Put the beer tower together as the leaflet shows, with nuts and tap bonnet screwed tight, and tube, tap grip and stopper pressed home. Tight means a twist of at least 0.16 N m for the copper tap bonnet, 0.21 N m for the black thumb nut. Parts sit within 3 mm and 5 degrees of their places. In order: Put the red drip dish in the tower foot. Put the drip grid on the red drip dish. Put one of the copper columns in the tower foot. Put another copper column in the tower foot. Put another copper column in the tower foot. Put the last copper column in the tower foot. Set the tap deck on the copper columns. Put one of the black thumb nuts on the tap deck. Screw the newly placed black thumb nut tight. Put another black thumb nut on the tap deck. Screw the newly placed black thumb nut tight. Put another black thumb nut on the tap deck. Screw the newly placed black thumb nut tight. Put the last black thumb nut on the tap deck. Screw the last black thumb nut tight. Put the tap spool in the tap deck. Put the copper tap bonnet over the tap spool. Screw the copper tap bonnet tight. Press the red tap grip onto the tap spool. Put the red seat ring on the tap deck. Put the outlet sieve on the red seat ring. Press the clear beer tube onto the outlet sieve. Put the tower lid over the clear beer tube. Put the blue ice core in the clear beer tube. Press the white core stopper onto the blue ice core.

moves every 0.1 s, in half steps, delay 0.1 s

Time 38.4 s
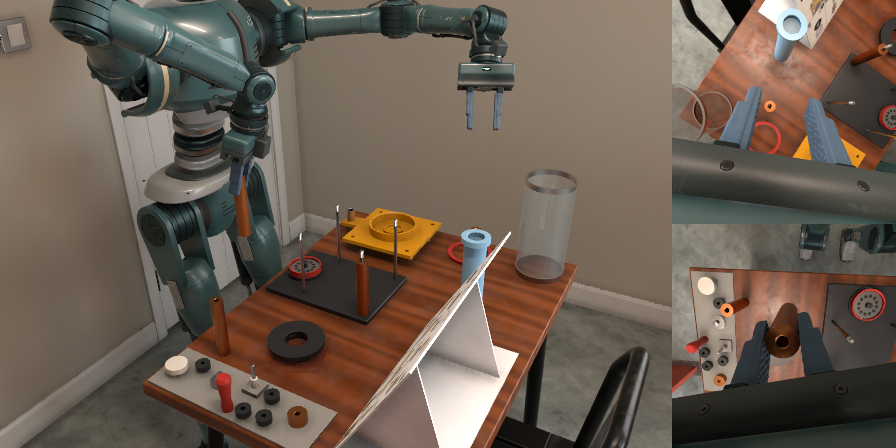C529 R444628521476597507528500596025e407536478 L568613549491586451402500517041e532573639

Re486562469
Re489562474
R498500501e488560477
Re491556482
Re494550485
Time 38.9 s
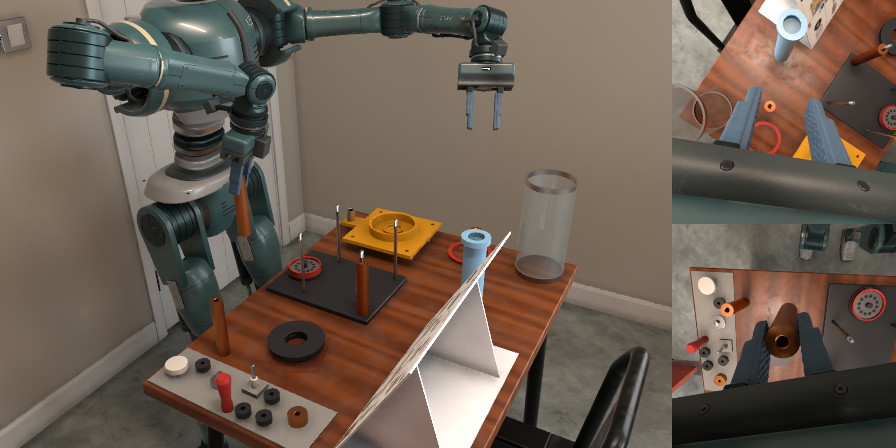C529 R444628521476597507528500596025e403554469 L568613549491586451402500517041e532573639

hold
hold
hold
R500498500
hold
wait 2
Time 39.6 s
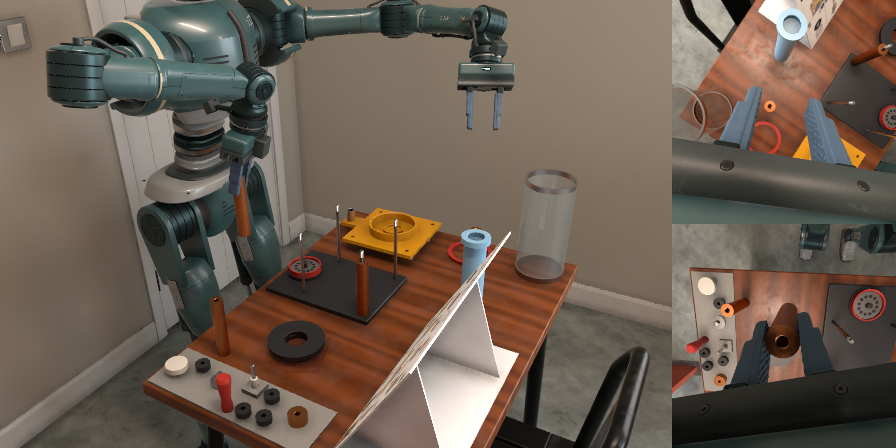C529 R444628521476597507528500596025e402557468 L568613549491586451402500517041e532573639

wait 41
R485500479e472494500
R469500456e440486501
R450498432e407486504
R440498419498500501500e393496508
R435498411e383524511
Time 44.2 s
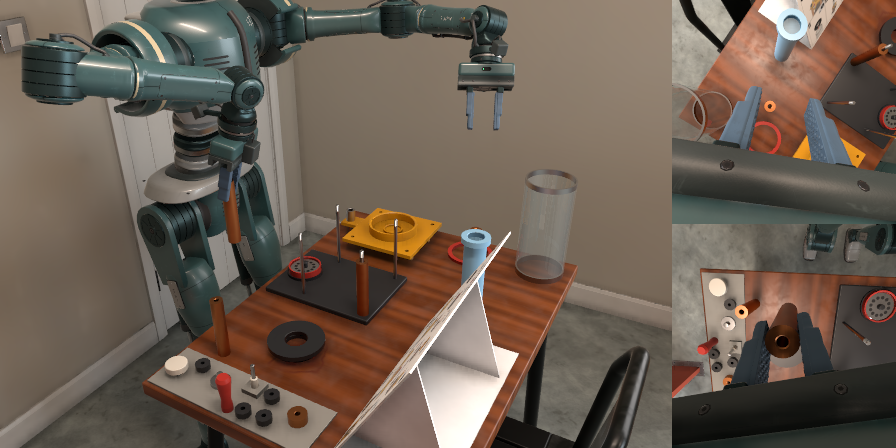C529 R437628510476597508528499596025e385556469 L568612549491586450402500517041e532573639

R436500408e381552515
R436500412e391574520
R440500419
R453498437499500503500
R466500455
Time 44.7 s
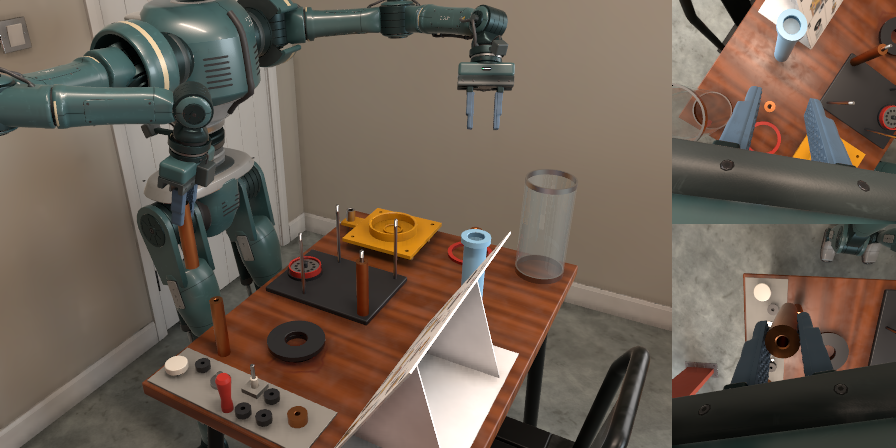C529 R422629488477597507528499596025e359573474 L568612549491586450402500517041e532573639

R483498475
R492498491
R499498498
hold
hold
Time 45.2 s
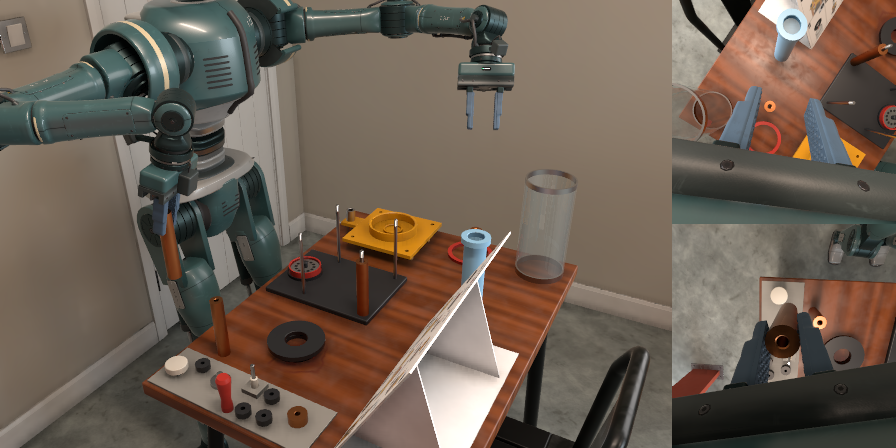C529 R418628484476597507527500596025e357576475 L568613549491586451402500517041e532573639

hold
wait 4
Re499504503
hold
Re499502503
Re499500503
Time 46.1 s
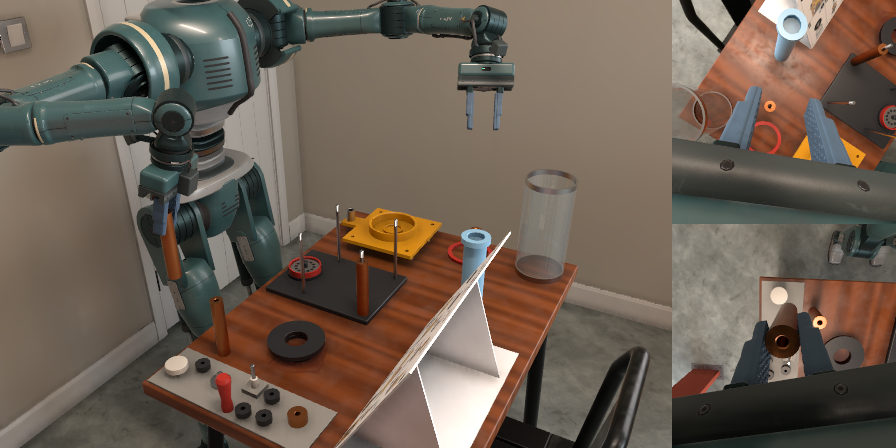C529 R418628484476597507528500596025e357576475 L568612549491586451402500517041e532573639

Re499500503
Re499500503
Re499500503
R512500509500508500500
R528502520500518500500e529424490
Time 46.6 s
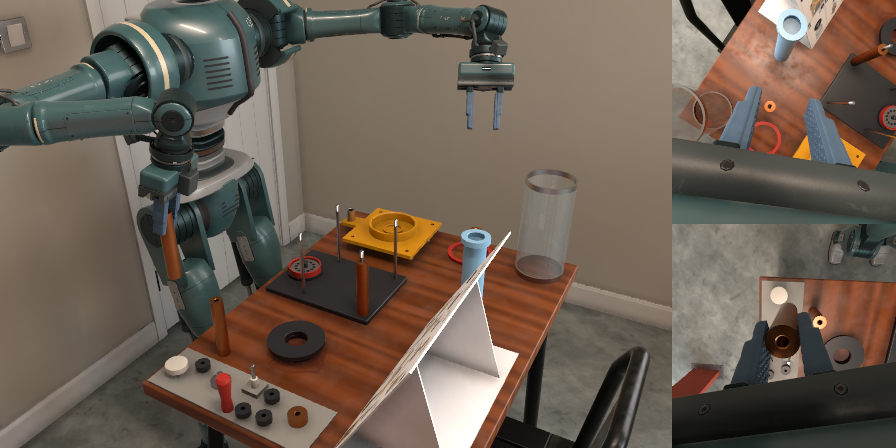C529 R419629485476597508529500596025e358576475 L568612549491586451402500517041e532573639

R542502528500528500500
R559502537500540500500
R570504547501546502500
R586506558502554499500
R599506565501562497500
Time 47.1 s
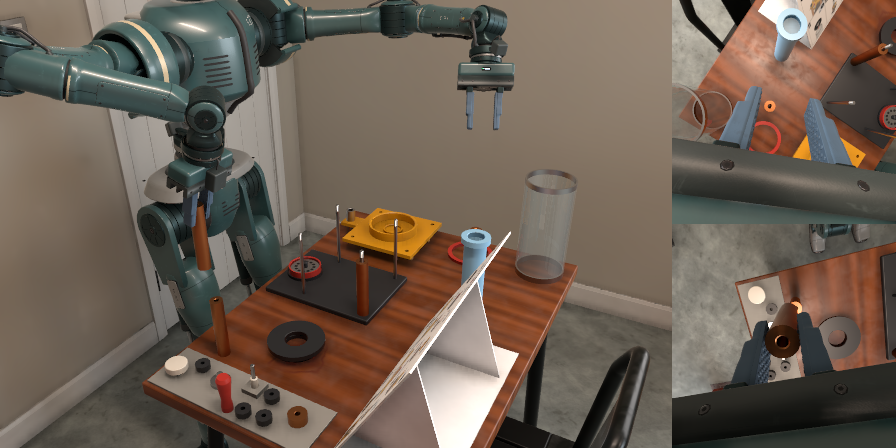C529 R435630495479596516561500579025e378549472 L568613549491587451402500517041e532573639

R606504569500566500500
R611504569500568500500
R611506569500568500500
R611506569499568498500e595500511
R610504567499568498500
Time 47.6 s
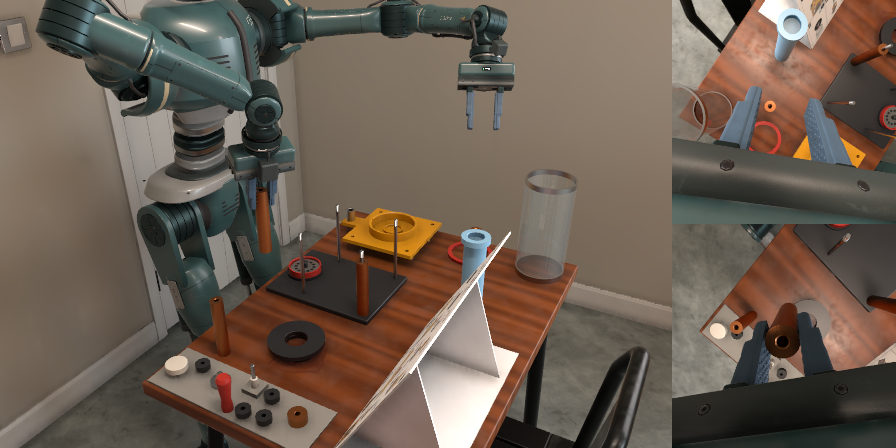C529 R459631511489596524593502536025e402540475 L568613549491587451402500517041e532573639

R610504567502568499500
R611504569502568499500
R611504569499568498500
R612504566499568498500
R611504562499568498500
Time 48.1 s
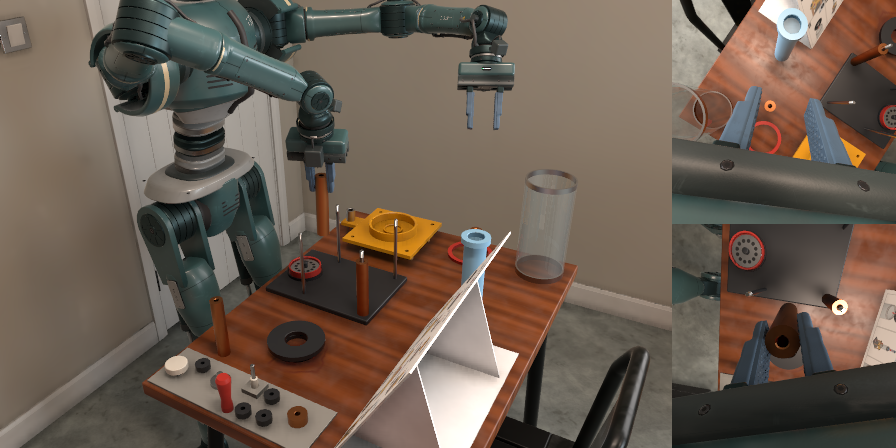C529 R487633529505597525597501476025e426545480 L568613549491586451402500517041e532573639

R614504563498568501500 Le500494500
R621504570494566510500
R637510581490568522500
R653520593486568532500
R653530597479556543500
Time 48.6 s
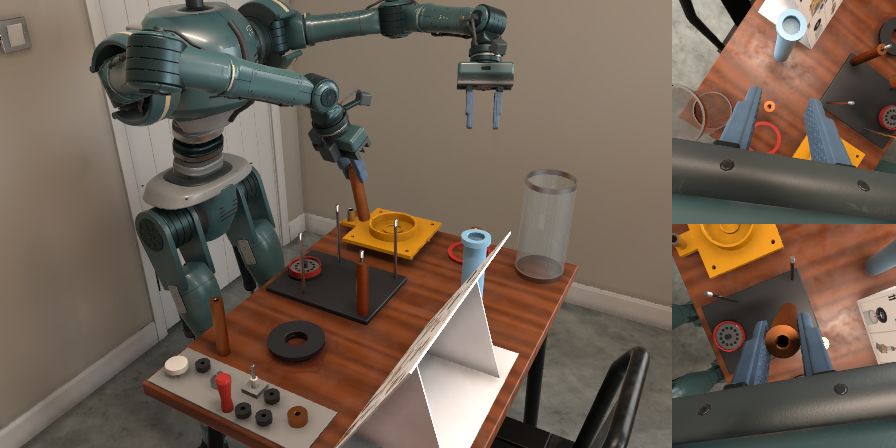C529 R504631537535588531572496430025e428556478 L568612549491586451402500517041e532573639

R648544596
R647550599
hold
hold
R500500500500500500500
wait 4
R478498490498500501500
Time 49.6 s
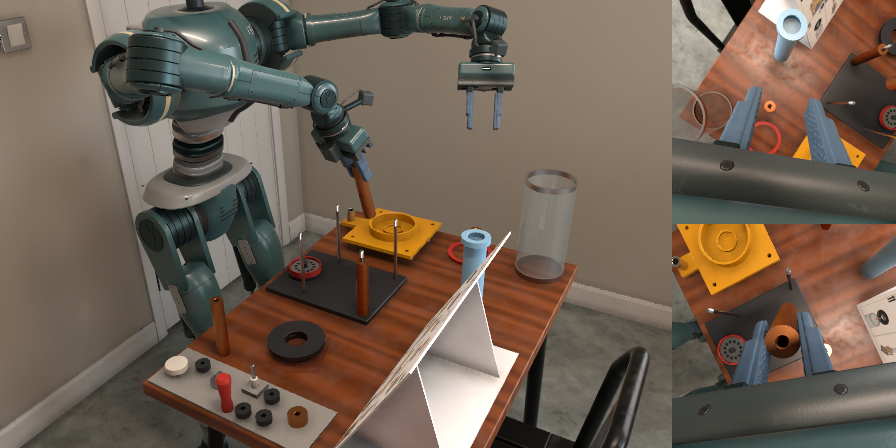C529 R505631537536588531570496429025e428557478 L568613549491586451402500517041e532573639

R453498476498500504500
R429496463496498505500e439474483
R413498456495498508500e423474480
R404496452495500508500e409484480
R401498452493500509500e405486485
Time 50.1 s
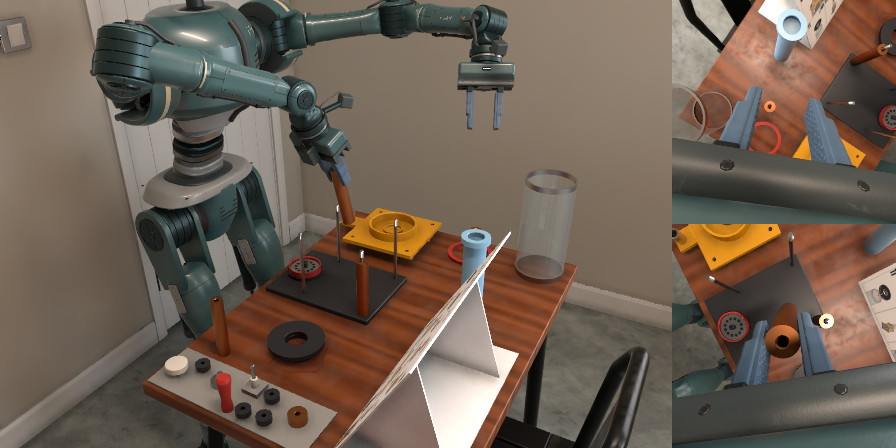C529 R492630530534590529571496430025e416553474 L568612549491586451402500517041e532573639

R400498450493498509500e401494489
R400498450494498510500e393512489
R400498450494498510500e384532490
R400498450493500509500
R399498448493500509500
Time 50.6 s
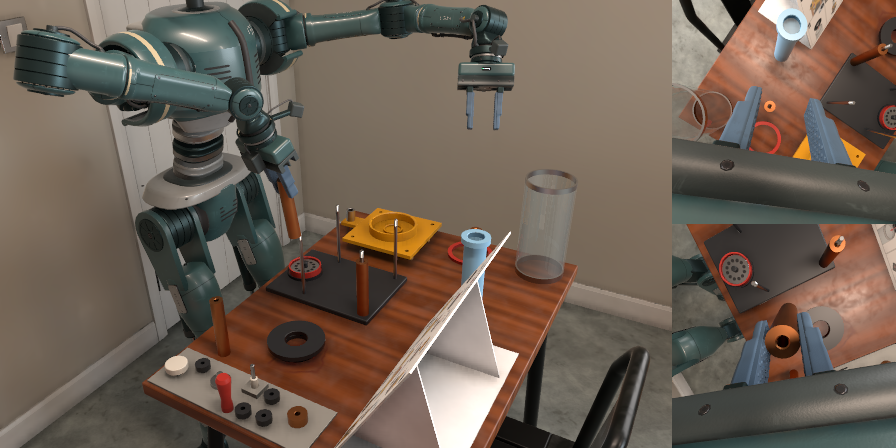C529 R466630517527593525572498430025e388554471 L568613549491586451402500517041e532573639

R400498450494498510500
R405498454494498510500
R414500458495500508500
R430500465497500507500
R451500476497498507500
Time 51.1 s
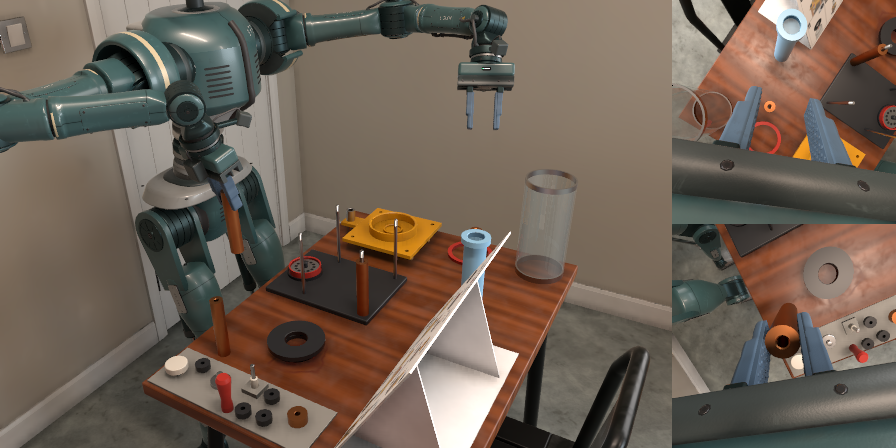C529 R440629504521596520572499431025e354586477 L568613549491586451402500517041e532573639

R473500486
hold
hold
hold
hold
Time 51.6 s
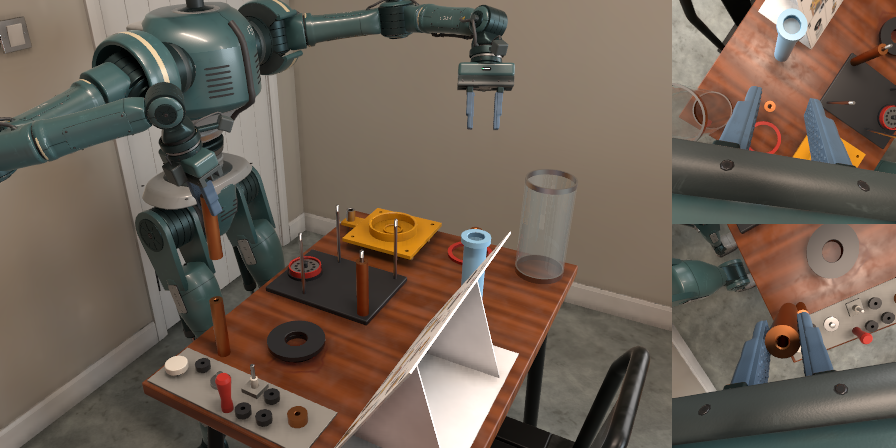C529 R435629502518596519573499432025e352590479 L568613549491586451402500517041e532573639

Re503512501
Re505524501
Re508534502
Re511540503
Re514544503
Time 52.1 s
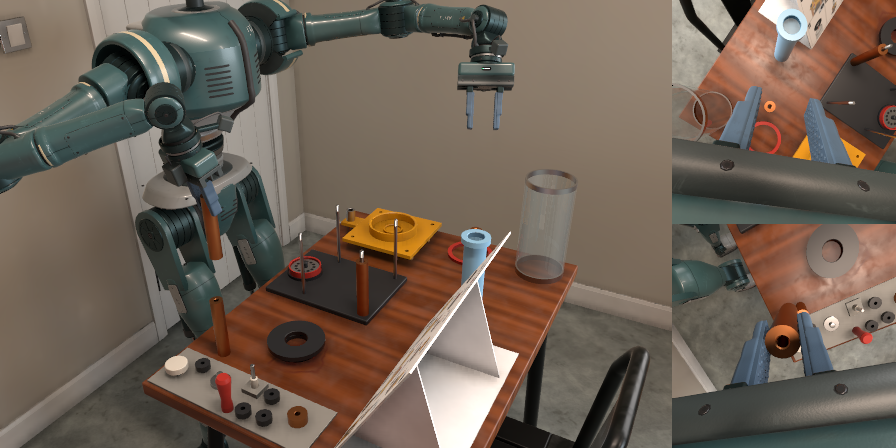C529 R435629501519597518573499432025e353595479 L568613549491586451402500517041e532573639

Re515548505
Re521558508
R498500501e526566512
Re522552510
hold
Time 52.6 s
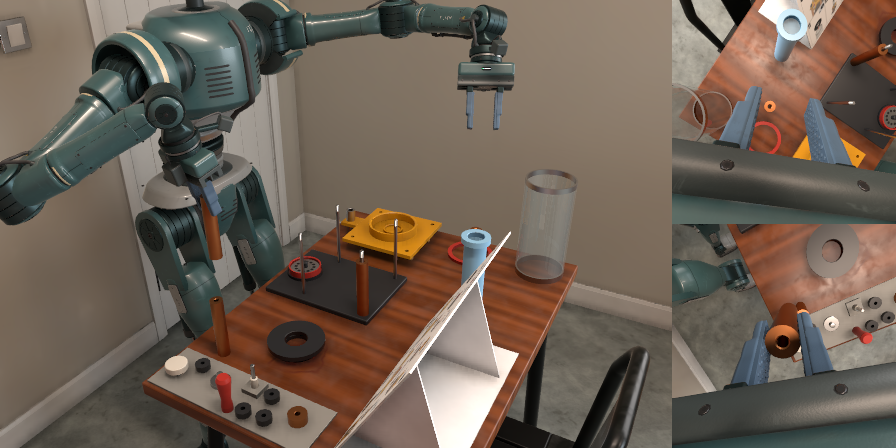C529 R435629501519596518573499432025e359612482 L568613549491587451402500517041e532573639

hold
R504498502e497486502 Le501490502
R523500512e507458484
R541500522500502500500e524444467
R550502526e542460461
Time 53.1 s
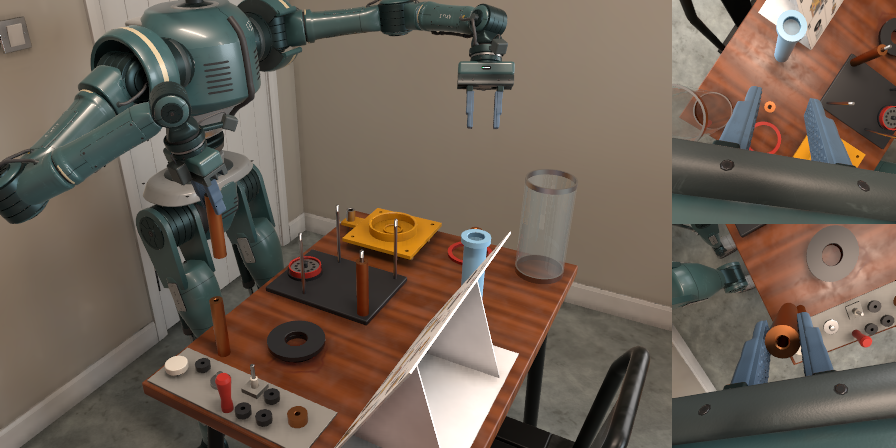C529 R438629503518597518573499432025e360608481 L568612549492586451402500517041e532571639

R553500527502502499500
R554500528502502499500e579532484
R567502539502502499500e598536486
R587502548500504500500e622526486
R602502554e633510489
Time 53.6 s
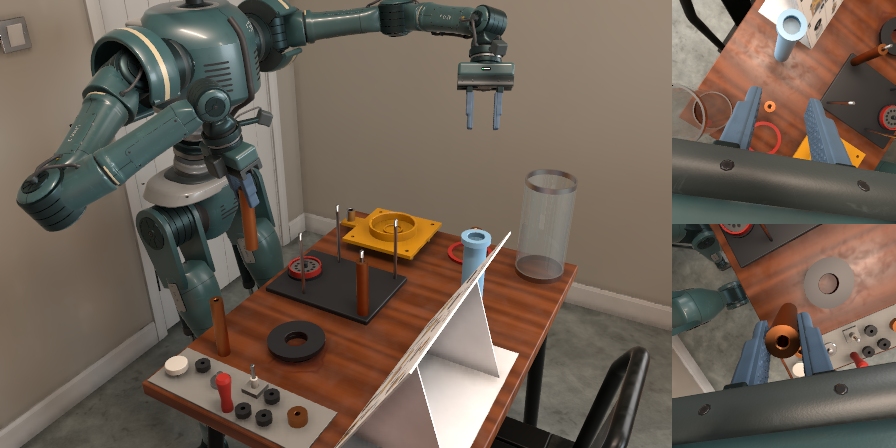C529 R456630513519596519571500430025e385610473 L568612549492587451402500517041e532572639

R604502554499502498500e628496496
R603502555501504497500e622488506
R604500557e619490516
R604500557501504497500
R603502555
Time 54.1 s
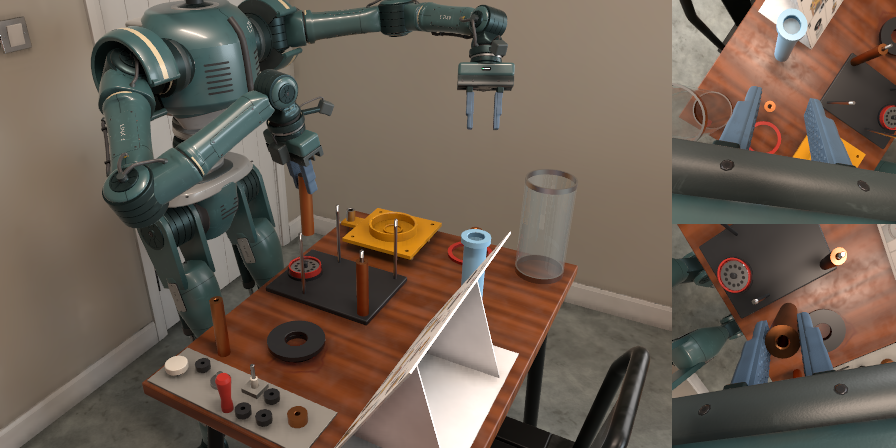C529 R483630528520596518569499428025e418609476 L568613549491587451402500517041e532572639

R603502555500504500500
R603502555
R603500555502504499500
R603500555
R596500552
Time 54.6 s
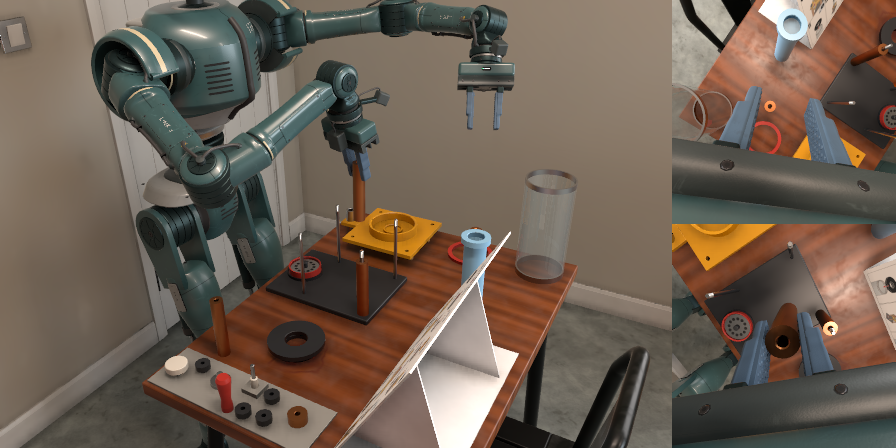C529 R510631542520597517567499426025e444607491 L568613549491587451402500517041e532572639

R586502547501502497500
R564506534
R538516521502502499500
R518516508
R505508501
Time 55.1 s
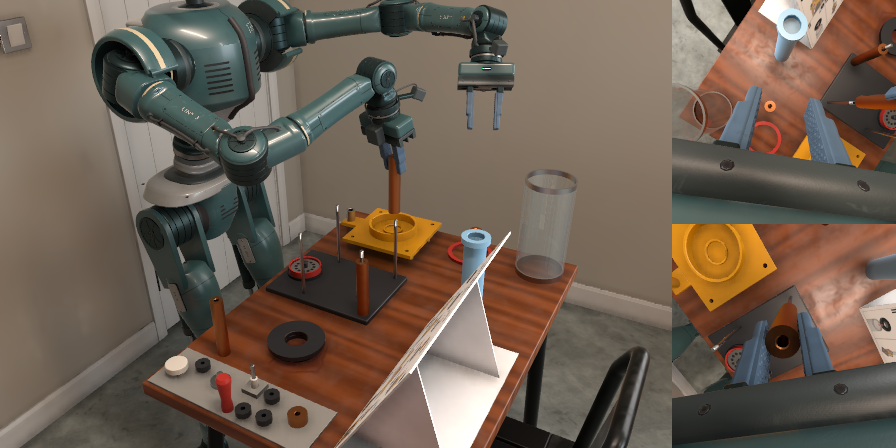C529 R525633550521596516566499425025e454604501 L568613549491587451402500517041e532572639

hold
hold
hold
R500498500e501480490
Re501456478
R502496499e501440474
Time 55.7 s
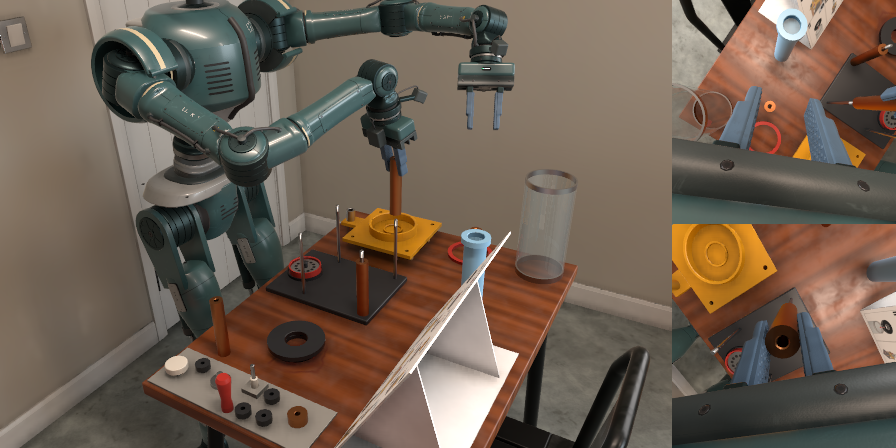C529 R525633550521596517566499425025e454600499 L568613549491586451402500517041e532572639

Re501438478
Re500434481
R501498502e502434487
R502498499499500498500e498444489
Re500468496
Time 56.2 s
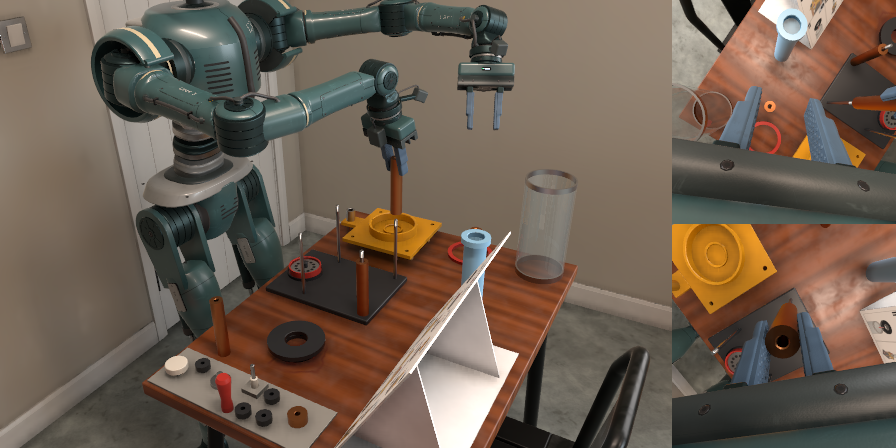C529 R525634550521596517566499425025e454584495 L568613549491587451402500517041e532572639

hold
hold
hold
R498504501
R498508501
R498510501501500502500
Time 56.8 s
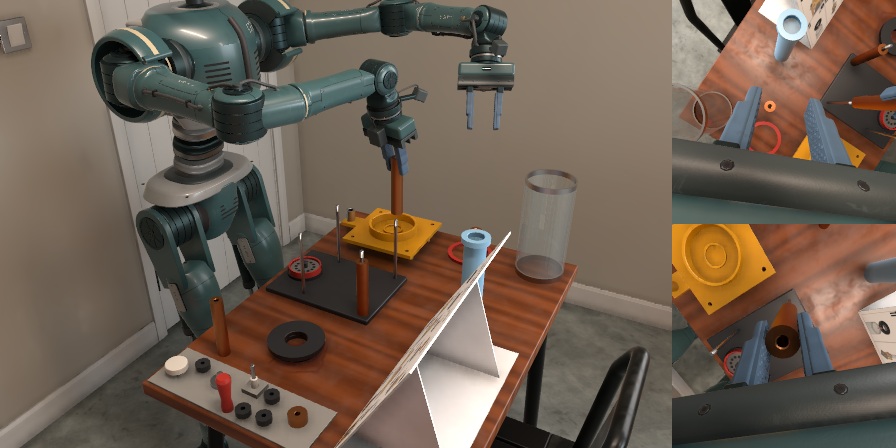C529 R525634550521596517566498425025e454583495 L568613549491586451402500517041e532572639

R498510501
R498512501
R498514501
R500516500
R500518500
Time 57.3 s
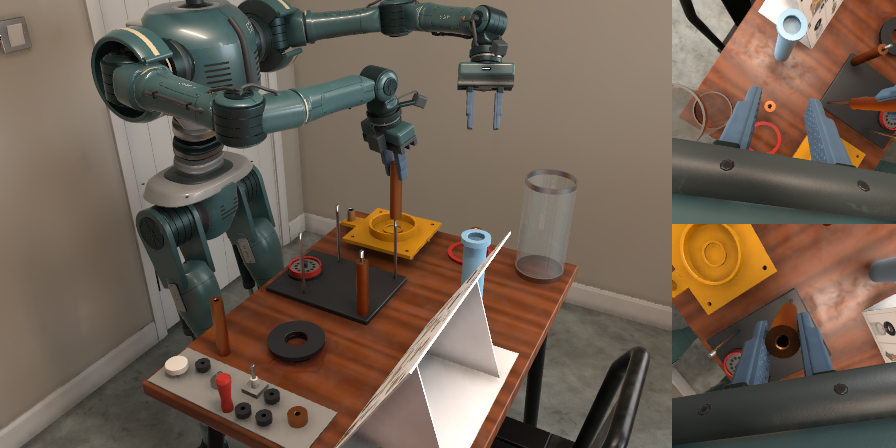C529 R525638550520596517566499425025e454585495 L568613549491586451402500517041e532572639

R500520500
R500518500
R500510500
hold
hold
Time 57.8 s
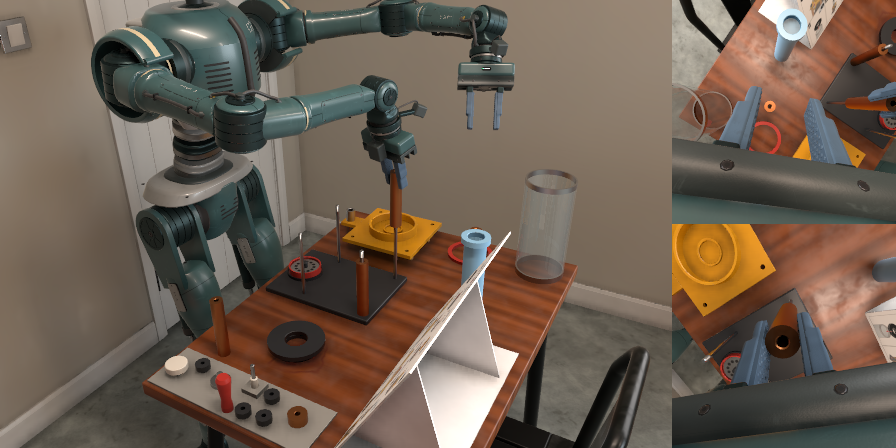C529 R525642550520596517566499425025e454587495 L568613549491586451402500517041e532572639

R500522500e499504503 Le501492502
R500548500
R498576501
R500594500
R500598500
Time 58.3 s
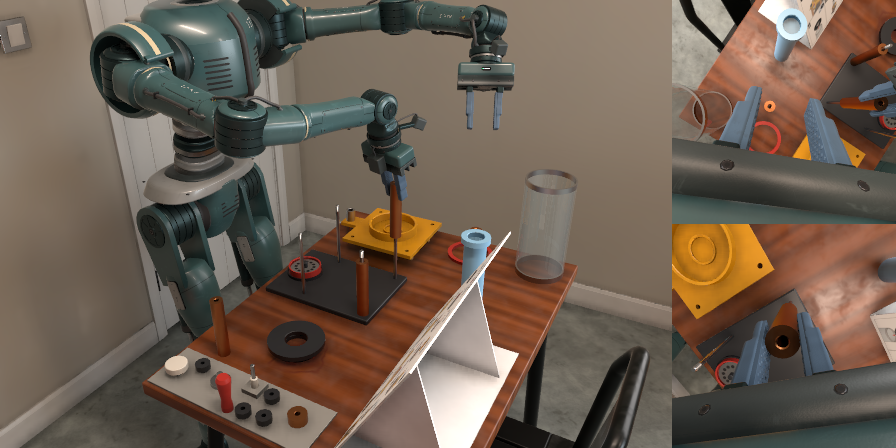C529 R525653550520596517566499425025e454593497 L568613549491587451402500517041e532571639

R500596500
R499578498
R499560498
R500540500
R498524501
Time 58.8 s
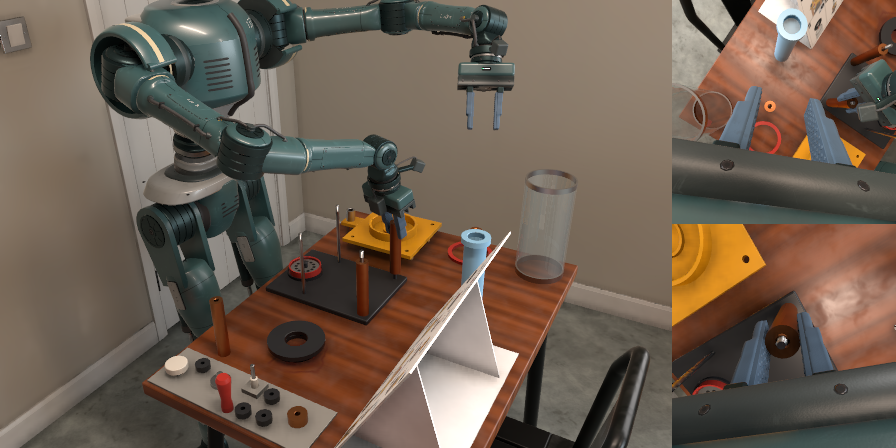C529 R525674550520596517566500425025e453603501 L568613549491587451402500517041e532571640

R498510501
hold
hold
R500500500500500500516
hold
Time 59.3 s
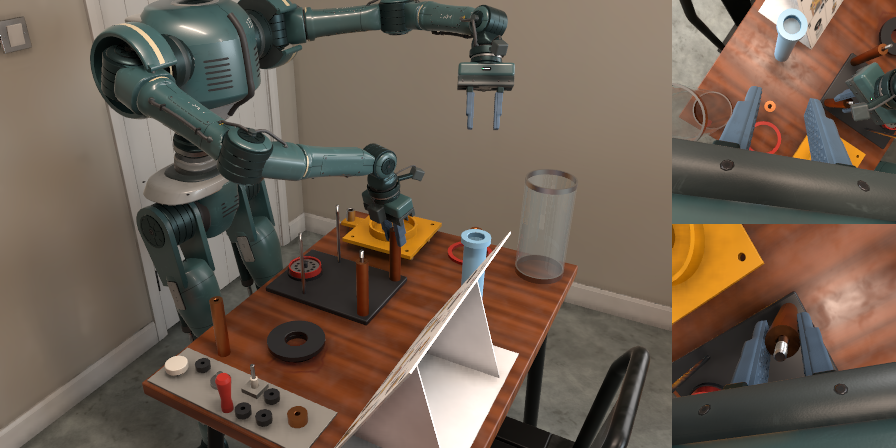C529 R525677550521596517566499425027e453604501 L568613549491586451402500517041e532571639

hold
hold
hold
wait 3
R500474500
R499448498
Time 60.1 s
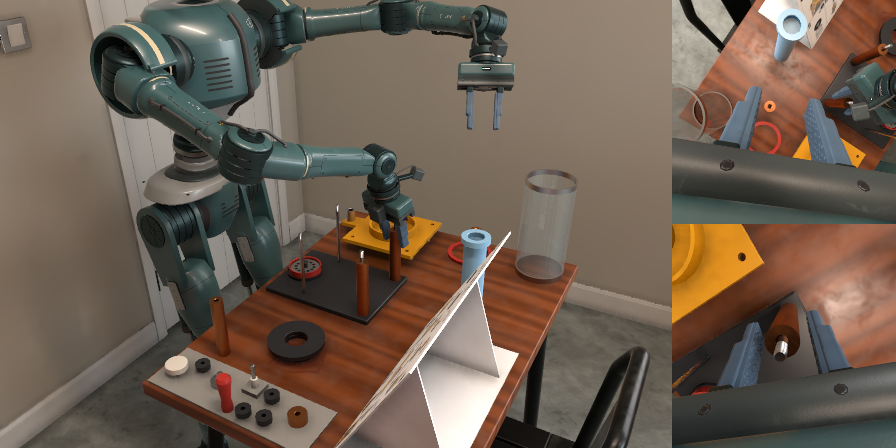C529 R525677550521596517566499425041e453604501 L568613549491586451402500517041e532571639

R485430490498502501500
R465430477498504504500
R435458457497508507500
R410494442497510507500
R397512436495512508500
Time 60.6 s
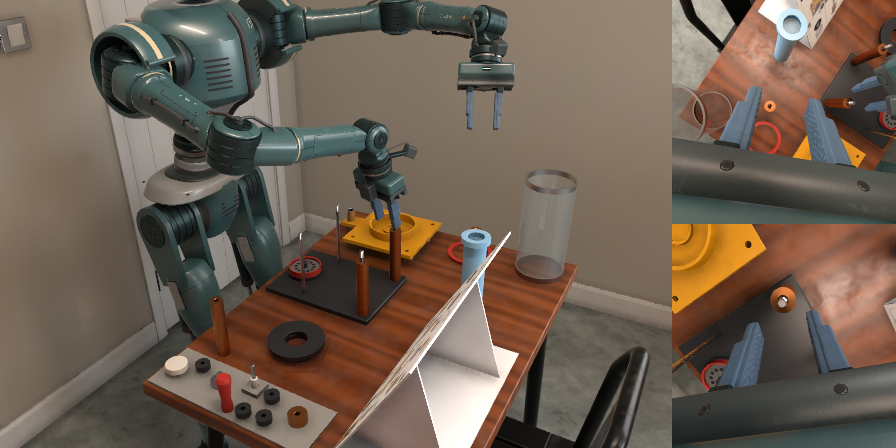C529 R515662544519597515563500422041e445595488 L568613549491586450402500517041e532571639

R396514434495512508500
R396512434495512508500
R396514434493510509500e417486450
R396512434494510510500e415480455
R398508435496512509500
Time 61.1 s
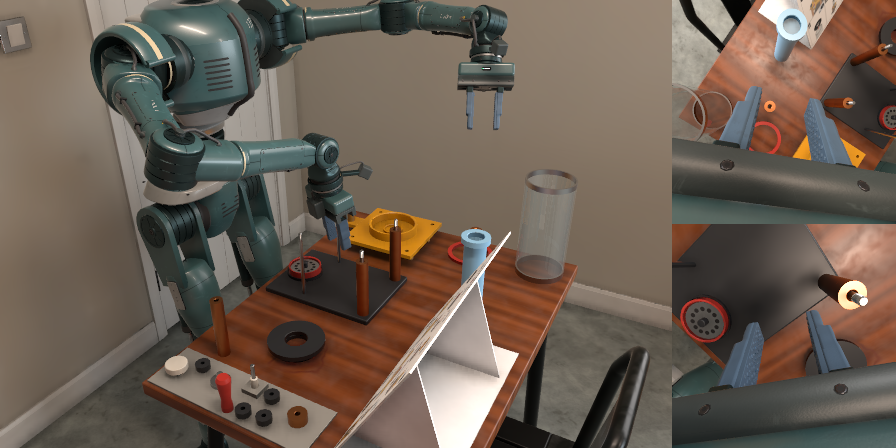C529 R487665527514599508554499416041e422593473 L568612549491586451402500517041e532571639

R397506436496512509500
R394506435495510508500
R396506434495510508500
R394504435496512509500
R396502434496512509500
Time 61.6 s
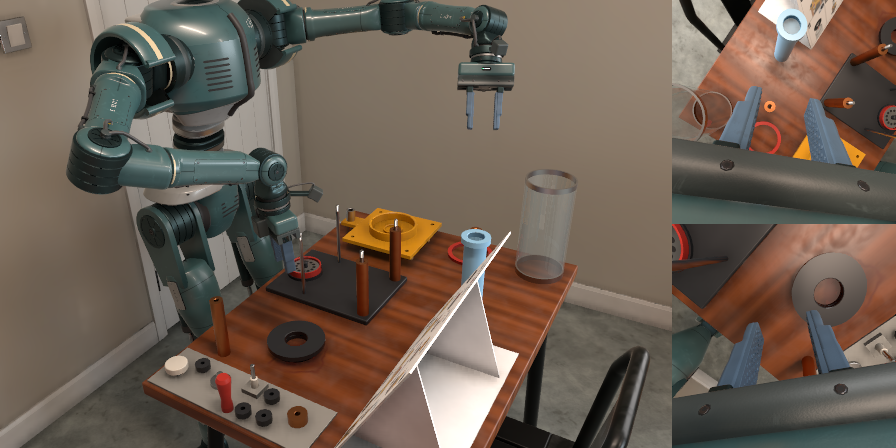C529 R460667509508600504545500411041e394589467 L568612549491586450402500517041e532571639

R397500436496512509500
R404500441496510509500
R418502449498508508500
R442510465499506505500
R466516478
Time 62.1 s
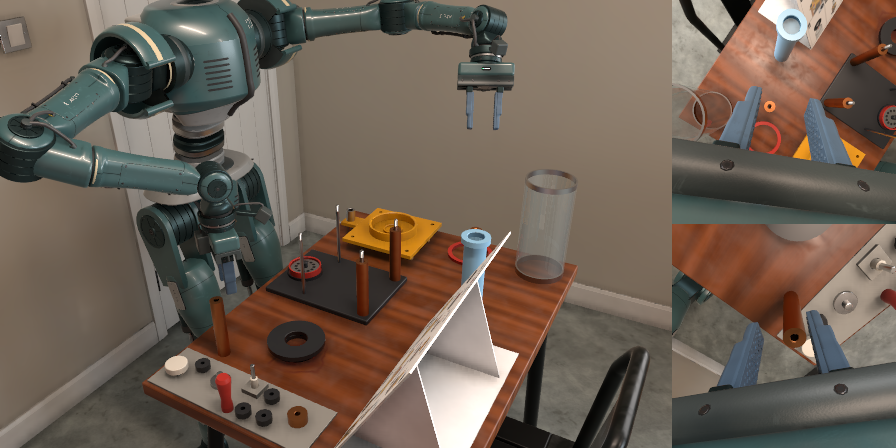C529 R438667495502600501537500407041e372584469 L568612549491586450402500517041e532571639

R487512489
hold
R500500500
hold
R501502502
R501514502
R501530502
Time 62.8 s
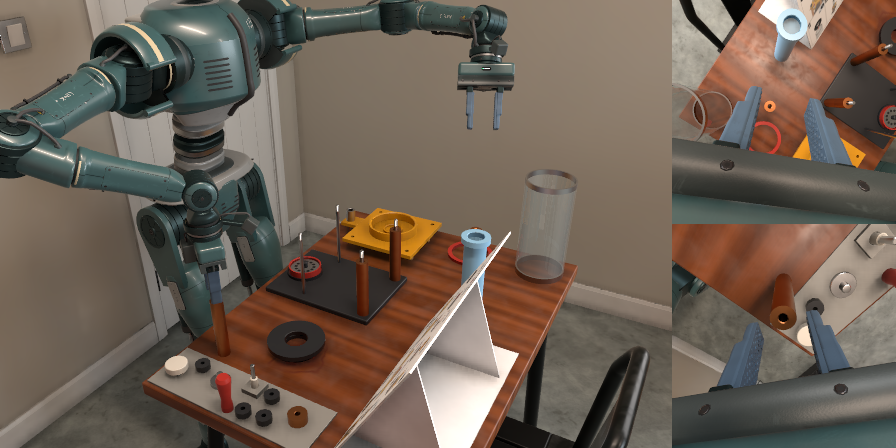C529 R434670493501600501536500407041e368583471 L568613549491586451402500517041e532571639

R501540502
R501542502
R500536500e520506495
R500528500499498498500
R502516499
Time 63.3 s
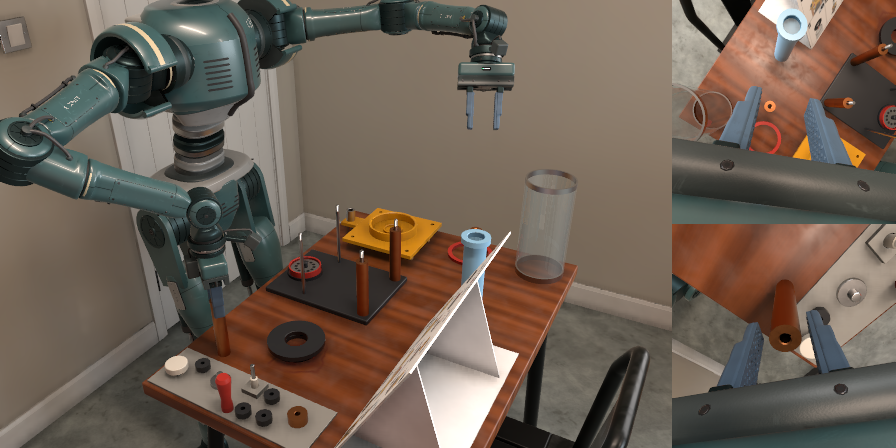C529 R434679493501600501536500407041e373586469 L568612549491586451402500517041e532571639

R498508501500500500500
hold
R500500500500500500472
hold
hold
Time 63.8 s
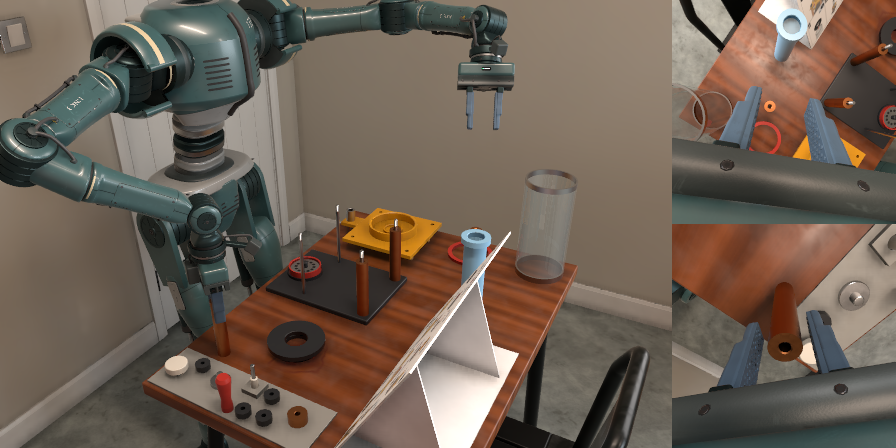C529 R434681493501600501536500407033e374586469 L568613549491586451402500517041e532571639

hold
hold
hold
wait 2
R502476503500498500500
R507452508500494500500
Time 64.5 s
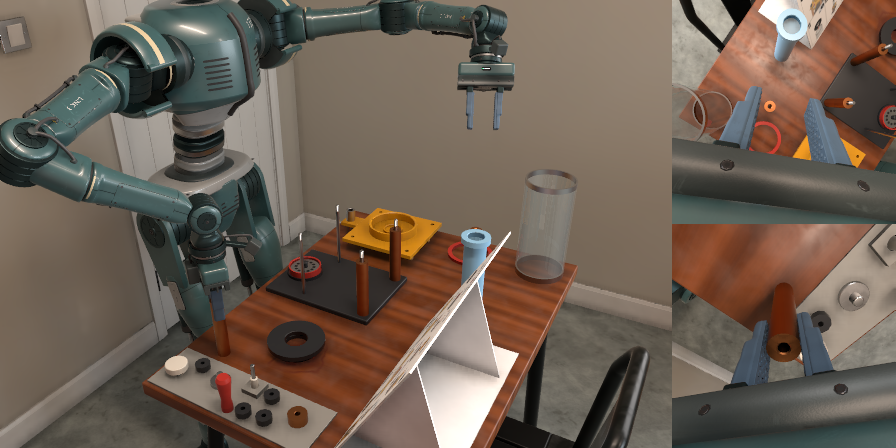C529 R434680493501600501537500407025e373586469 L568613549491587451402500517041e532571639

R523434526500490500500
R538428545500484500500
R549422559500480500500
R555420565500478500500
R557422568500480500500
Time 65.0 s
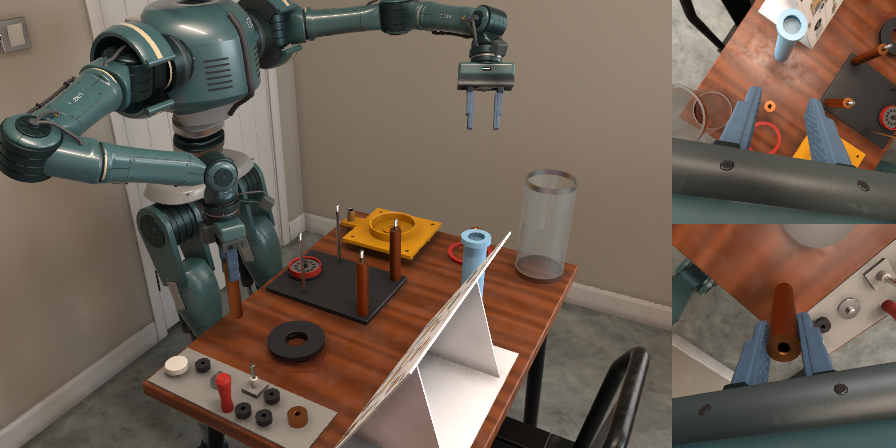C529 R443660505501600500550500414025e381584467 L568613549491587451402500517041e532571639

R558424570500478500500e596484489
R561430571500478500500e610480497
R565436573500480500500e614482504
R568442576500482500500e620480515
R569446577500482500500e618480523
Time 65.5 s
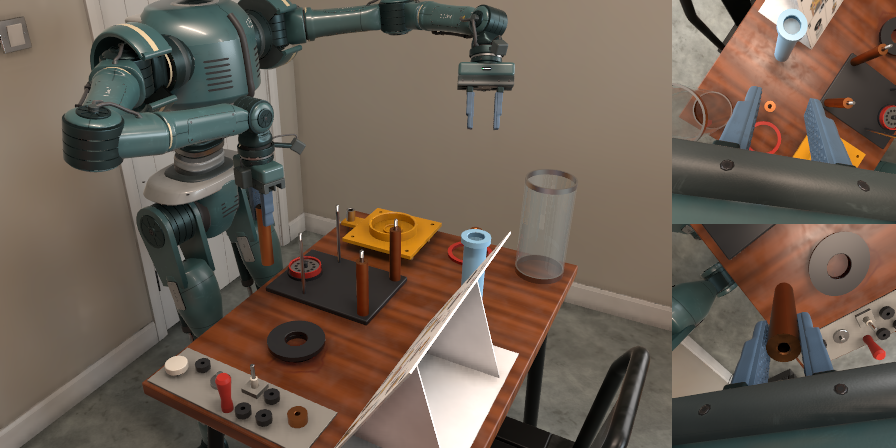C529 R457644522501600499565499424025e403581467 L568612549491587451402500517041e532571639

R564454572e606480530
R556462562502496499500e588484531
R539484542e556492525
R522502522
R510508508
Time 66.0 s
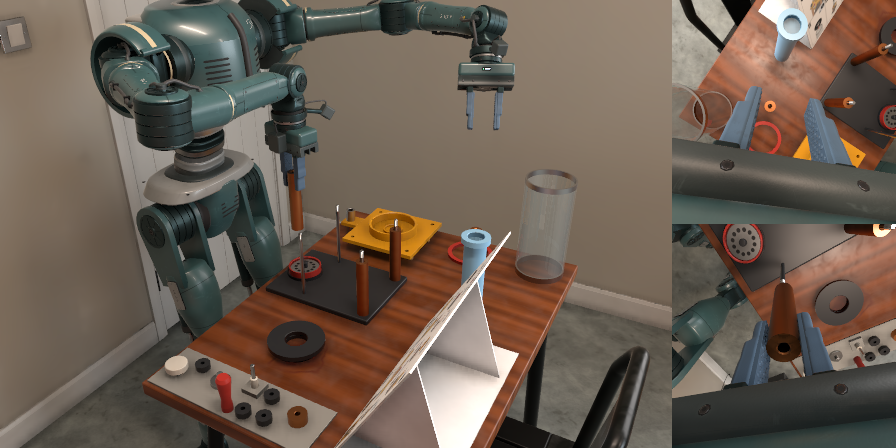C529 R471636537501600499569499428025e430577475 L568613549491586451402500517041e532571639

hold
hold
hold
R497504499
R497508499
R499510498
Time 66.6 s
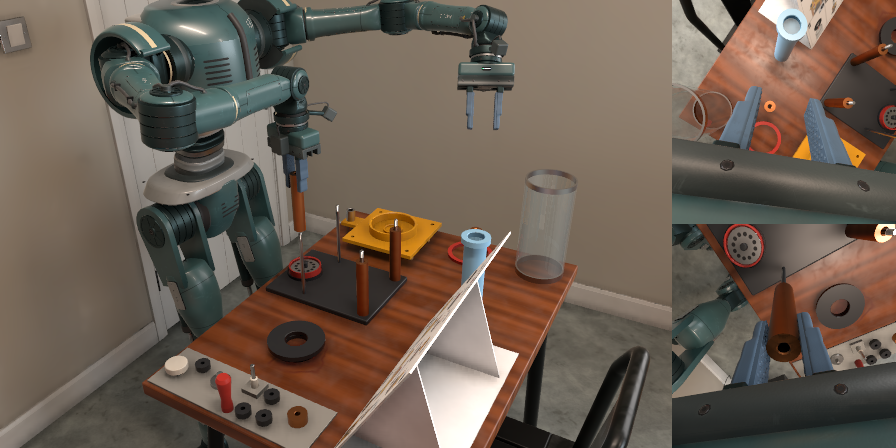C529 R471637537501600500570499428025e430577475 L568613549491586451402500517041e532571639

R500512500
R500516500
R500518500
R500518500
R498518501
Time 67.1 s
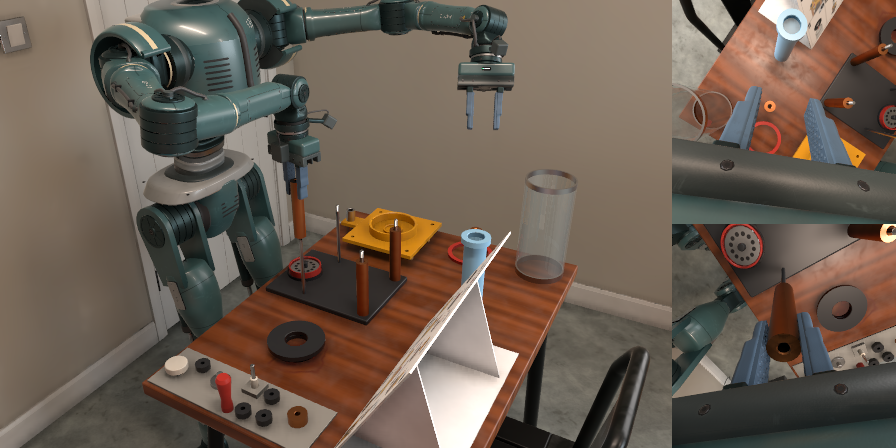C529 R471641537501600500570499428025e430579475 L568613549491586451402500517041e532571639

hold
R500502500
hold
hold
R500522500
R500548500
